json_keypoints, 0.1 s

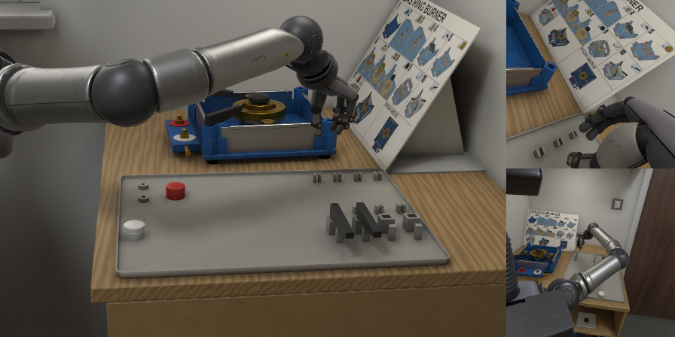R 529 -403 110, 3 17 -98, 100 -6 2, 25, tips 12 21 105, 20 58 106, 6 58 105, -8 33 55. Base. Camera -393 -1390 549, 57 74 -36, 79 -61 2
{"arm": {"points": [526.0, -424.0, 228.4, 506.8, -401.9, 109.9, 551.4, -404.6, 110.6], "thumb": [12.2, 20.5, 104.8], "index": [20.0, 57.7, 105.9], "middle": [5.5, 57.8, 105.3], "ring": [-8.3, 33.5, 55.5]}, "base": [0.0, 0.0, 0.000]}

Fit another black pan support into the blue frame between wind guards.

{"arm": {"points": [498.3, -497.7, 220.3, 482.3, -466.2, 103.4, 526.3, -475.1, 103.6], "thumb": [12.2, 20.3, 104.8], "index": [19.8, 57.1, 105.9], "middle": [5.5, 57.9, 105.3], "ring": [-8.7, 33.5, 54.9]}, "base": [0.2, -0.1, 0.000]}
